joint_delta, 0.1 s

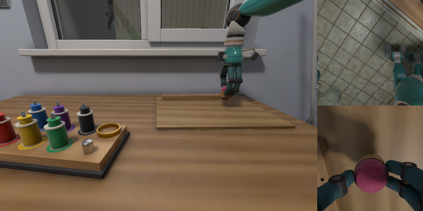R joints 89 104 -80 89 104 -73 -138, 457 -549 74, 0 -2 -100, -80 60 -1, 37, tips 0 -27 145, 12 27 146, -12 26 146. L joints 29 142 20 78 -40 115 -74, 369 379 480, 0 0 -100, 0 -100 0, 126, tips 0 75 145, 12 -74 147, -12 -74 147. Torso joints 390. Base. Head -34 20. Camera 174 -52 195, 78 -53 -34, -56 -83 0

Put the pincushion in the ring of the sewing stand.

R509490521580472490599485t500510497i500492498m500493498 B500500500 E500500
